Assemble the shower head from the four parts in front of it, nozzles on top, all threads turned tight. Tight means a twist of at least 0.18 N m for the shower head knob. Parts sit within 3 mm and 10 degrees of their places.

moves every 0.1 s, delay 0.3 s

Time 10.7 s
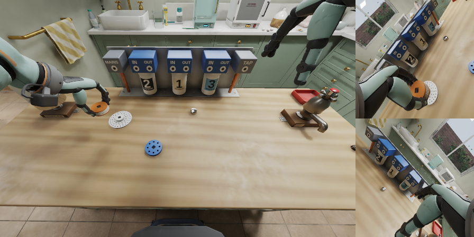C550 R545523302500600500499500600081t513490603i518589604m503590605e612508261 L436560315501600500472500404037t513486604i518437605m503437605e372536250

L451496520500482501500
L451497520501482501500
L451498520501483501500
L451499519500483501500
L451500519500482501500
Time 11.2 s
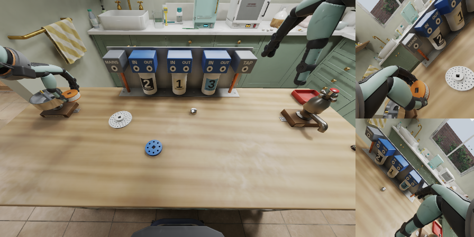C550 R545523302500600500499500600081t513490603i518589604m503590605e612508261 L412558326500600500501500400037t513486604i518437605m503437605e370533244

L450501519500482501500
L451502518500482501500
L458503514501482501500
L468504511501483501500
L479502507500487501500
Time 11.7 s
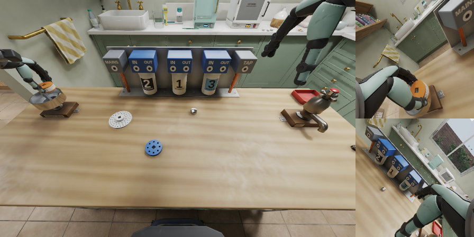C550 R545523302500600500500500600081t513490603i518589604m503590605e612508261 L381558338501600499537499407037t513486604i518437605m503437605e371535247

L489501504500493501500t503473493m501510497
L496500501500497501500
hold
hold
hold
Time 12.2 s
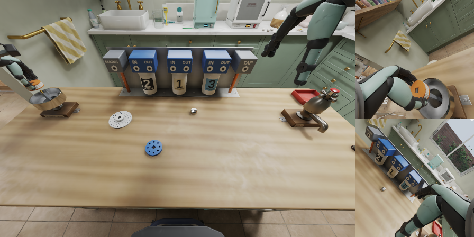C550 R545523302500600500500500600081t513490603i518589604m503590605e612508261 L370560341500600500554499416037t513486604i518437605m504437605e372537251

hold
hold
hold
L502498499
L503498499
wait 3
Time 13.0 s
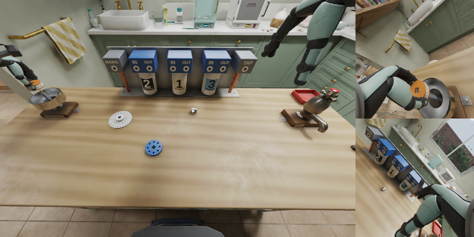C550 R545523302500600500500500600081t513490603i518589604m503590605e612508261 L371560341500600500554500416037t513486604i518437605m504437605e372537251

L502500498
L503502498501499500500
L503503497
L502503498
L501503498
L501503499
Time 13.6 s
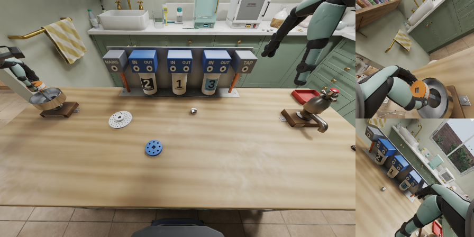C550 R545523302500600500500500600081t513490603i518589604m503590605e612508261 L372561341500600500555500417037t513486604i518437605m504437605e372537250

L501503499
L501504499
L501504498
L501503498
L501503499
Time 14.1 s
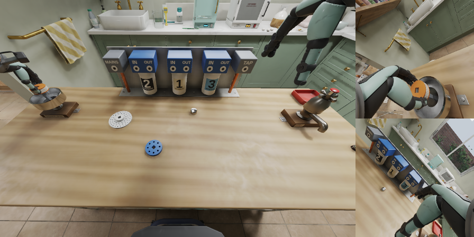C550 R545523302500600500500500600081t513490603i518589604m503590605e612508261 L372564341500600500555500417037t513486604i518437605m504437605e371538249

L501504499
L501504499
L501505499
L501508499
L500510499
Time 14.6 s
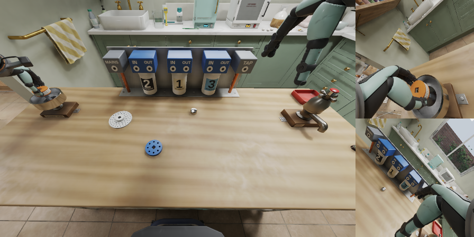C550 R545523302500600500500500600081t513490603i518589604m503590605e612508261 L372566341500600501555501417037t513486604i518437605m504437605e371539249

L500499500500500500500
hold
hold
hold
hold
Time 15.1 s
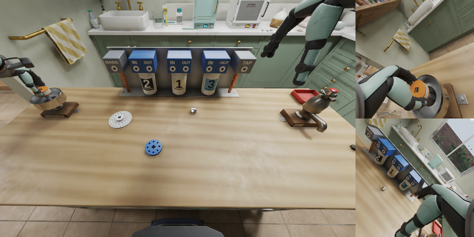C550 R545523302500600499500501600081t513490603i518589604m503590605e612508261 L372567341500600501555501417037t513486604i518437605m504437605e371539249

hold
L502494498499500499500
L502489498
L502484498499500500500
L501483499
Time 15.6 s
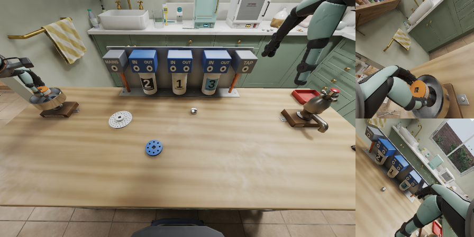C550 R545523302500600500500500600081t513490603i518589604m503590605e612508261 L372567341500600501555501417037t513486604i518437605m504437605e371539249

L501486499
L501492499
L500495499
hold
L501498499
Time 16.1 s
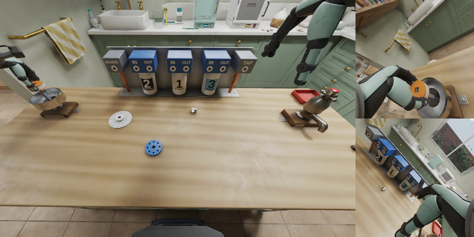C550 R545523302500600500500500600081t513490603i518589604m503590605e612508261 L372560341500600499555499417037t513486604i518437605m504437605e372537251

hold
Lt501473492i499519495
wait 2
L501500498
L500502498
L499503499
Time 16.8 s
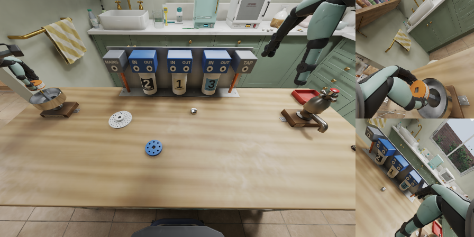C550 R545523302500600500500500600081t513490603i518589604m503590605e612508261 L372560341500600499555499417037t513486604i518437605m504437605e372537251

L500503499501500501500
L501504498
L500504498
L500503499
L501503499
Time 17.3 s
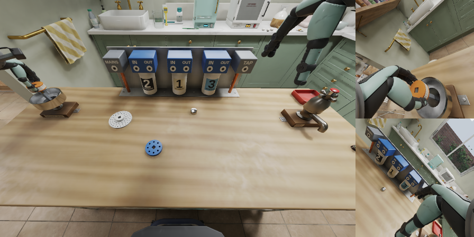C550 R545523302500600500500500600081t513490603i518589604m503590605e612508261 L372562341500600500555500417037t512486604i518437605m504437605e372538250

L501504499
L501504499
L501504498
L501503498
L500503499
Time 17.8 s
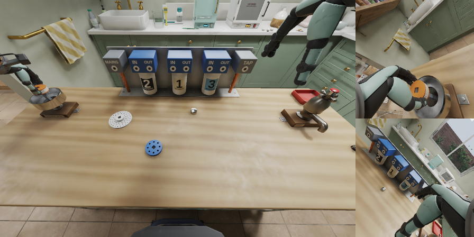C550 R545523302500600500500500600081t513490603i518589604m503590605e612508261 L371565341499600500555501417037t512486604i518437605m504437605e371538249

L500504499t503473493
L501506499
L501506499
L501507498
L501508498
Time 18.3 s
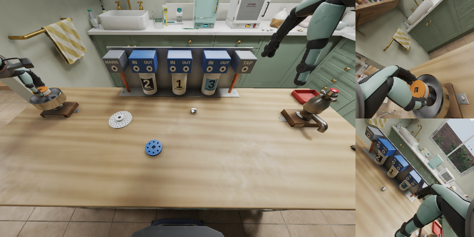C550 R545523302500600500499500600081t513490603i518589604m503590605e612508261 L371568341499600501555501417036t513486604i518437605m504437605e371539249

L501509499
L501509499
L501510499
L501510499
L501510499
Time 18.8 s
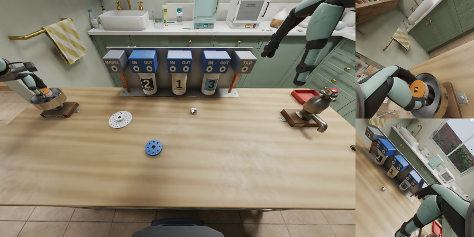C550 R545523302500600500499500600081t513490603i518589604m503590605e612508261 L371570341499600501555501417036t513486604i518437605m504436605e371540249

L501510499
L501510499
L501510499
L501510499
L501509499
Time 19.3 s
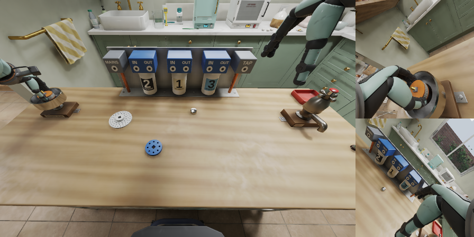C550 R545523302500600500500500600081t513490603i518589604m503590605e612508261 L371573342499600501555501417036t513486604i518437605m504436605e370541249

L501510499
L501510499
hold
hold
L501505499499500499500t502486498i499510498m500505499
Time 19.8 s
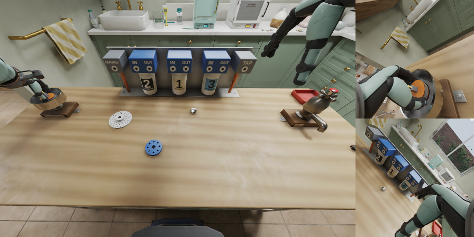C550 R545523302500600500500500600081t513490603i518589604m503590605e612508261 L371576342499600501555501417036t513486604i518437605m504436605e370542248

Lt500499500i500501500m500501500
L501504499499500499500t500501500i500499500m500499500
L501503499t500501500i500498500m500498500
L501502499t500502500i500498500m500498500
L501500499499501500500t500503500i500497500m500497500
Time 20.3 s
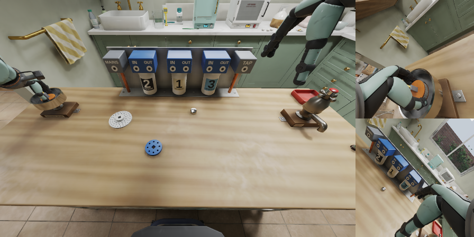C550 R545523302500600500500500600081t513490603i518589604m503590605e612508261 L371576342500600500556500417039t512487604i518435605m503435605e370542249

L501495499499504500500t500509500i500491500m500491500
L501488499500508500500t500513500i500484500m501484500
L502477498500512500500t500514500i500484500m501477499
L505471497500516500500i500490500m501476498
L520476494500518499500i500497500m500491499
L536482489500518500500m499503501
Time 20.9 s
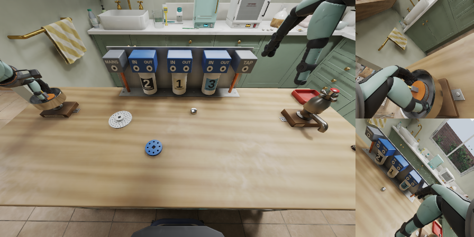C550 R545523302500600500500500600081t513490603i518589604m503590605e612508261 L372573341500600500548500412060t512497604i518423605m504426605e370540247

L543489487500518500500m499507501
L545495486500518500500
L545499485500517500500m500503500
L545501485499517499500
L545502485499518499500
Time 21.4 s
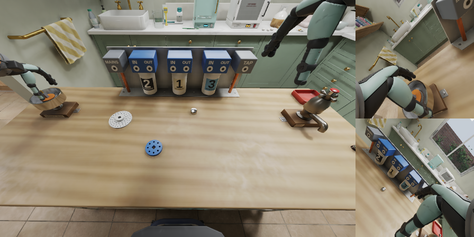C550 R545523302500600500500500600081t513490603i518589604m503590605e612508261 L385564338500600500520500402077t512505604i518417605m503414605e370536245

L545503485500518499500
L545504484500518499500
L545505484499518499500
L545505484500518499500
L544506483500517499500
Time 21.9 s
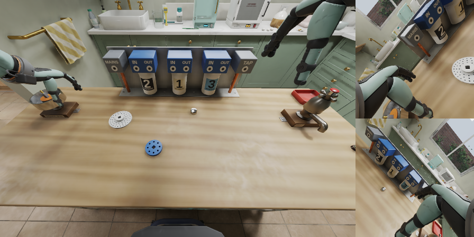C550 R545523302500600500500500600081t513490603i518589604m503590605e612508261 L411565329500600500484500401075t512505604i518417605m503417605e370537245

L544507482499517500500
L543508482499518500500
L543508482500518499500
L542508481500518499500
L541509480500518499500
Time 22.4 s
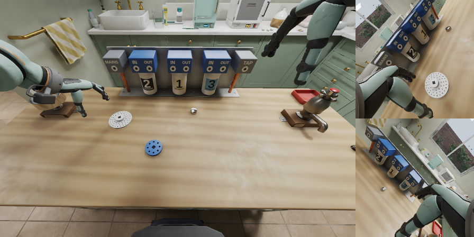C550 R545523302500600500500500600081t513490603i518589604m503590605e612508261 L435569321499600499453499412075t512505604i518417605m503417605e372543252

L541510480500518499500
L540511479500517500500
L539511478500517500500
L538512477500518499500
L536513476500518499500
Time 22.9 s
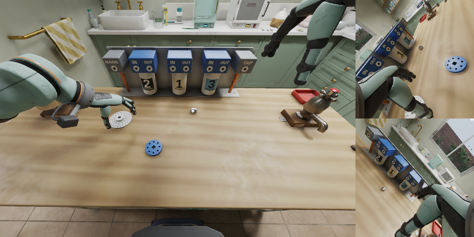C550 R545523302500600500500500600081t513490603i518589604m503590605e612508261 L456574312500600499428499431075t512505604i518417605m503417605e377549261

L530512478499517500500
L522509482499516500500e516518513
L514506487500512499500
L507503492500507499500
L502501496500504500500
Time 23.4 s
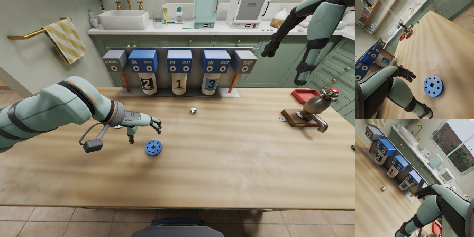C550 R545523302500600500500500600081t513490603i518589604m503590605e612508261 L476582299499600499408499461075t512505604i518417605m503417605e388560274

hold
hold
hold
hold
L500498499
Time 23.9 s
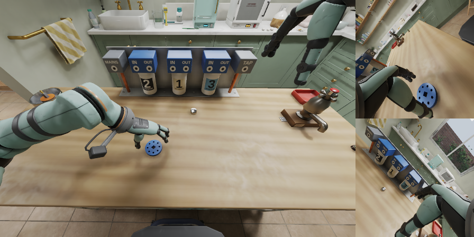C550 R545523302500600500500500600081t513490603i518589604m503590605e612508261 L479584296499600499405499470075t512505604i518417605m503417605e389562275

L500499499t500496500i500503500m500503500
L500504500t500494500i500505500m500506500
L499509500501499499500
L499512499t500495500i500504500m500506500
L499513499t500494500i500505500m500505500
L500510499t500494500m500505500
L500506499t500495500i500505500m500505500
Lt500495500i500505500m500505500
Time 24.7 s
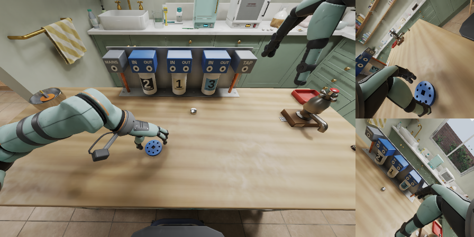C550 R545523302500600500500500600081t513490603i518589604m503590605e612508261 L479589296500600500405500469062t512498604i518423605m503424605e389566273

L500500499t501500500i499500500m500500501
Lt501488500i499507500m500503500
Lt502475497i499514499m500507499
Lt502465492i500522497m500512497
hold
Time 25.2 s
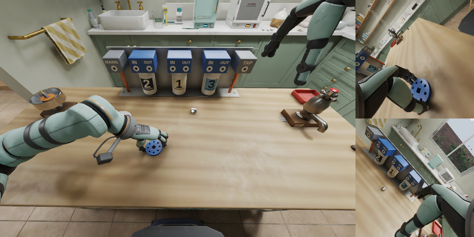C550 R545523302500600500500500600081t513490603i518589604m503590605e612508261 L479591296500600500405500469054t513494604i518427605m503428606e389567272

Lt502467492i500523497m501513498
hold
hold
hold
L499499499
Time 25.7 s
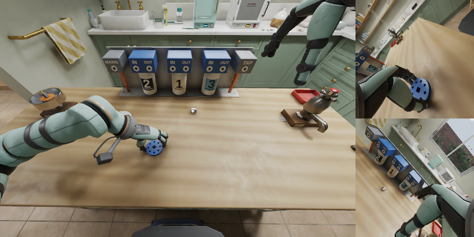C550 R545523302500600500500500600081t513490603i518589604m503590605e612508261 L479591296500600500405500469051t512491605i519428605m504428605e389567272

hold
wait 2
L499495500500496500500
L497489500500491500500
L492483502500487500500
L486480505500483500500
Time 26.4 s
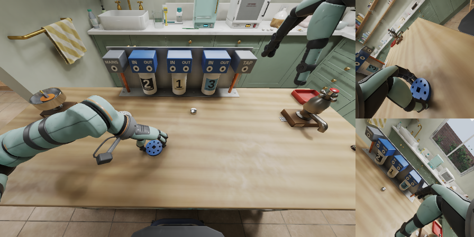C550 R545523302500600500500500600081t513490603i518589604m503590605e612508261 L479591297500600500406500467051t512491605i519428605m504428605e388567272

L479478508500481500500
L473478510500482500500
L469480512500482500500e482481481
L467483512500481500500e484483480
L467485513500481500500
